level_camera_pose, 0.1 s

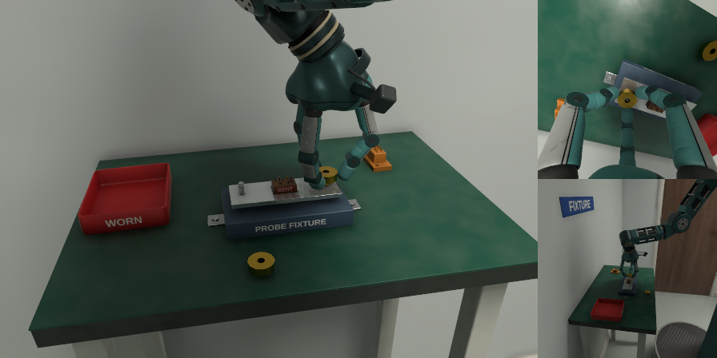R 64 266 503, 0 100 0, -100 0 0, 29, tips 0 -23 153, 19 11 153, -20 12 153. Base. Camera 326, -2 48 88, 100 4 0
R516567376500600500400500500029t500500500i500500500m500500500 B500500500

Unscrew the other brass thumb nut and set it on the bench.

R516567376500600500400500492010t500507499i493496497m508495498
